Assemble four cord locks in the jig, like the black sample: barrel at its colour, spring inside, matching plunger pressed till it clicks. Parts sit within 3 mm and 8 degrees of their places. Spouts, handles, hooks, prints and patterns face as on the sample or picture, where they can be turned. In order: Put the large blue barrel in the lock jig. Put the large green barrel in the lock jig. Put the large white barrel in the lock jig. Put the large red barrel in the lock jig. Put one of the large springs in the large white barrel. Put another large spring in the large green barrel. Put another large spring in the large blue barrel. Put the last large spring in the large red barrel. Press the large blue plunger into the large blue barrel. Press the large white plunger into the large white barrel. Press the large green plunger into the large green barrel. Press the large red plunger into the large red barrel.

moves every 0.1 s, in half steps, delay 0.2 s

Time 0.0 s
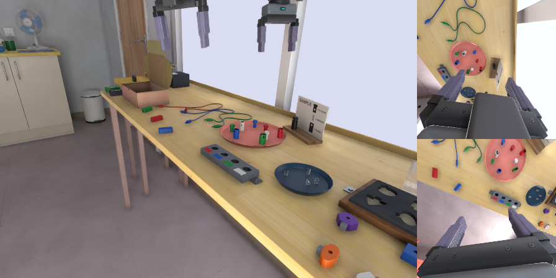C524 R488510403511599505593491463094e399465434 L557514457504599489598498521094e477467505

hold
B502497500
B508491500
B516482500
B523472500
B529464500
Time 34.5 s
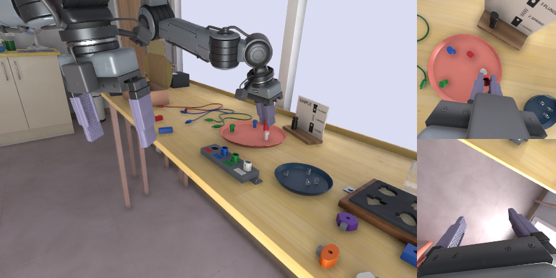C524 R468540335511599505593492463094e379495366 L545562418529594515545500411015e456493459

L461502476500560500500
L461504476498560500500
L459504477498560500500
L457502477500560500500
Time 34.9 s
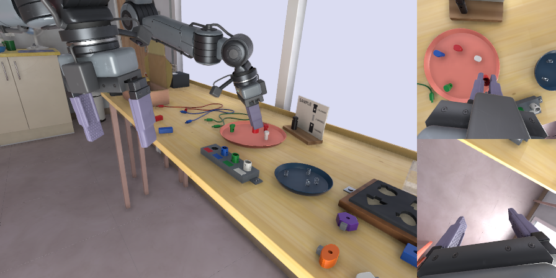C524 R468540335511599505593491463094e379495366 L535563412533594498494500400015e444491461

L459502477500560500500
L457504477500560502500
L455502476498560502500
L455502476498560500500
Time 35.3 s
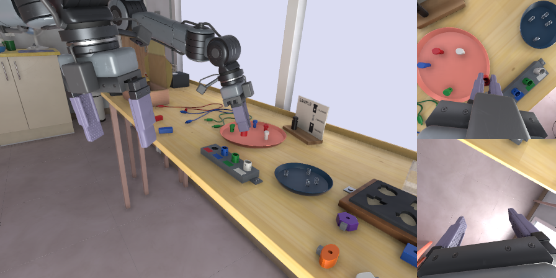C524 R468540335511599505593491463094e379495366 L527563407530594486455501411015e438488464

L457504477500560500500
L456504479500560502500
L453504478498556502500
L453504478500550502500
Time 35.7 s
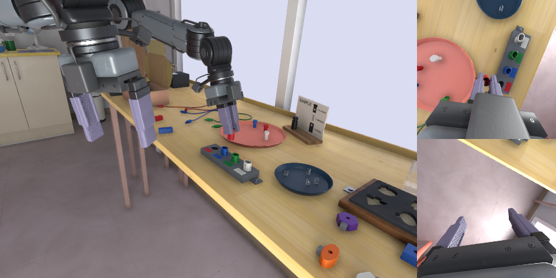C524 R468540335511599505593491463094e379495366 L517564402520594474419501441015e439487468

L465508484500532500500
L480510489500512500500
L491508495
L498502500500500500500
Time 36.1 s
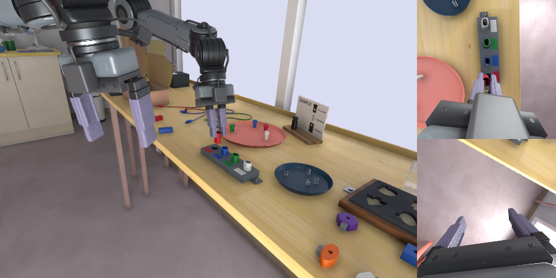C524 R468540335511599505593491463094e379495366 L508565398510594469405500469015e441487471

L500500502
hold
hold
L500506500
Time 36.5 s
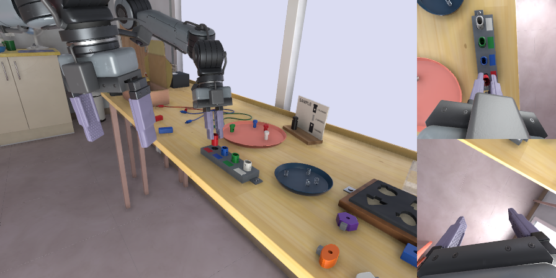C524 R468540335511599505593491463094e379495366 L508566398510595469405500469015e441486471

L500512500
L500514500
L502512500
L500512500
